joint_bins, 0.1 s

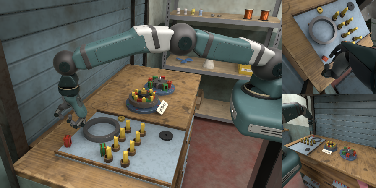R joints -26 69 38 72 -169, 714 291 105, 60 16 -79, -76 -20 -62, 16, tips 17 25 106, 17 69 107, 6 44 74. Torso joints 656. Base. Camera 270 846 571, 25 -85 -46, -95 -30 3

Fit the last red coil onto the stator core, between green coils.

128 130 127 127 127 42 128 128 128 128 128 128 128 128 128 128 128 128 128
